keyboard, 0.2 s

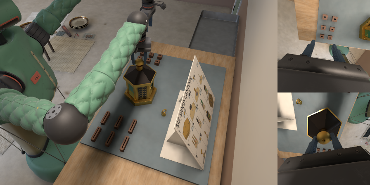R -21 664 782, 0 100 0, -100 0 -3, 44. L 32 684 1115, 0 100 0, -41 0 -91, 56. Base. Camera 918, -3 75 66, 100 3 0

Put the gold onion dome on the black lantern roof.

R> d1 f4 x10
